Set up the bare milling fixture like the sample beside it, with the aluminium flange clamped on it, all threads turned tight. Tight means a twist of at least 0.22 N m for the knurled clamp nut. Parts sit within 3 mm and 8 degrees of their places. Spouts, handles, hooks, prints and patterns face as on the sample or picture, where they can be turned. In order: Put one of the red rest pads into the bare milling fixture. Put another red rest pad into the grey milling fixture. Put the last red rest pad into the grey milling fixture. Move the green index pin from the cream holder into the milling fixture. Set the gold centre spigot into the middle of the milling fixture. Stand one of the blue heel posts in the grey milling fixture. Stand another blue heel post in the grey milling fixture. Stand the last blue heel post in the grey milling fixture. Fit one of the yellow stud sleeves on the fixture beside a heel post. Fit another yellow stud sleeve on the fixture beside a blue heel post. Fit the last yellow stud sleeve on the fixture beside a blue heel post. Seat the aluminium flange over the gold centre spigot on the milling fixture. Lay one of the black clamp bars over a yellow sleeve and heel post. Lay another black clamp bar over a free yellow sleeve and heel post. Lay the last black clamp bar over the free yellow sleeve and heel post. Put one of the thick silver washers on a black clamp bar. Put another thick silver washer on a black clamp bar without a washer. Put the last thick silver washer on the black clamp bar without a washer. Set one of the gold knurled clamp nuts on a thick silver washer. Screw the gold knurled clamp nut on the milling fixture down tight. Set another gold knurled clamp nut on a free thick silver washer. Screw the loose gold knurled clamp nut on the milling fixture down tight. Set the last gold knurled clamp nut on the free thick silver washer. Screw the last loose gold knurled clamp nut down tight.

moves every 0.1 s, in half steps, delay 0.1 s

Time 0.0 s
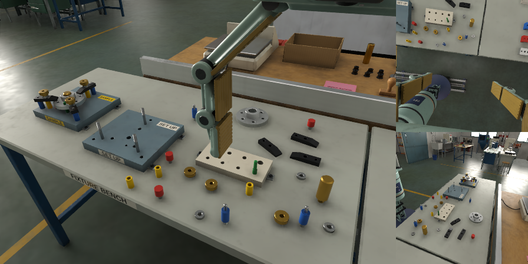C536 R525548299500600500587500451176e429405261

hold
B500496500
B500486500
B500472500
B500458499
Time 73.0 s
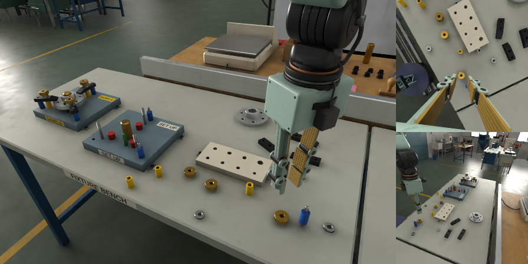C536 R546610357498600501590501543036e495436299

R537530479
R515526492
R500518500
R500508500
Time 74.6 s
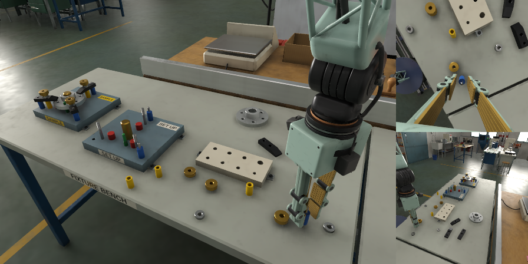C536 R555630352500600500589500545036e508449304

hold
hold
R498500500500500500473
hold
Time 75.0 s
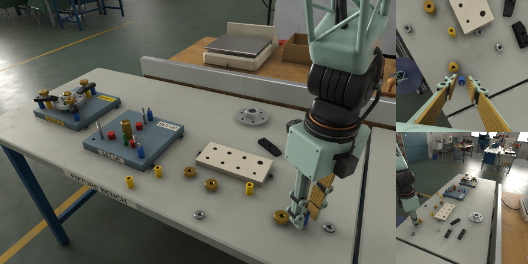C536 R555631352500600500589500545036e508449304

R500500500
hold
hold
hold
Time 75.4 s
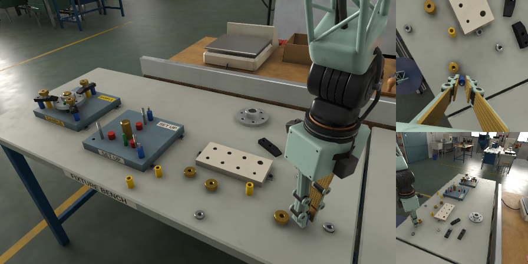C536 R555631352500600500589500545019e508449304

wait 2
R500484500
R498466502
R482450510498496500500
R463446521498492500500
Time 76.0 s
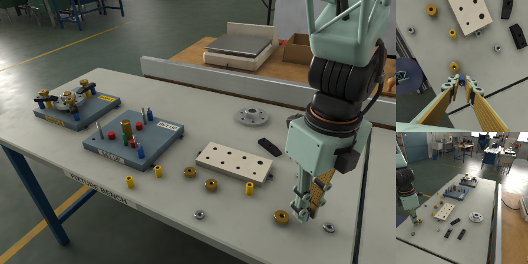C536 R555627352500600500589500545018e507447303

R434450537498488500500
R414452548500486500500
R401462554500486502500
R399466556500484502500
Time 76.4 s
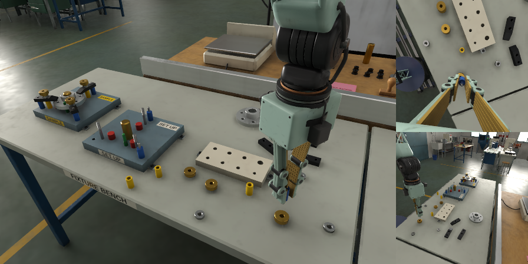C536 R541617360501600500585499552018e496440304

R399470556499484504500
R399472556499484504500
R397476556501484504500
R397478558501484504500
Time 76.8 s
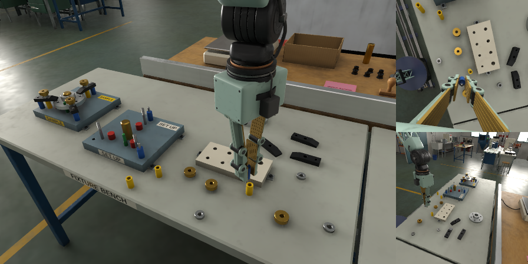C536 R520611371502600499579499562018e481435308

R397480558501484504500
R397480558501484504500
R397484558501484504500
R397484558501484504500
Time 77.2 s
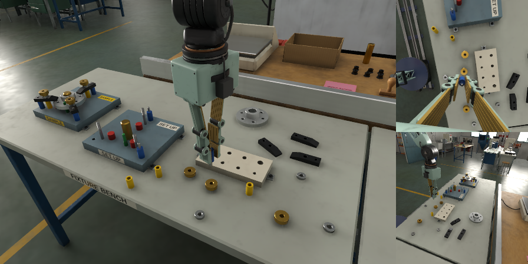C536 R499607383501600499571500570018e468433313

R396486560502484502500
R396486560502484502500
R395486557501484504500
R397488558501484504500
